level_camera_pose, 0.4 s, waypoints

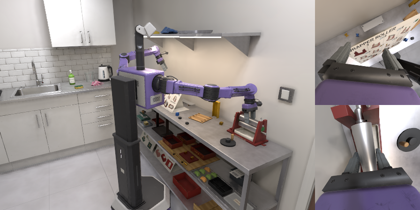R 619 568 1253, 8 98 -15, -89 0 -45, 48. L 76 337 2057, 48 88 -7, -15 0 -99, 94. Base. Camera 691, -1 33 94, 100 2 0
R655642563508598485411500455048 L519584764548588493485500401094 B500500500

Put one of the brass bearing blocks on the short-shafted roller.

R655641563508598485411500455059
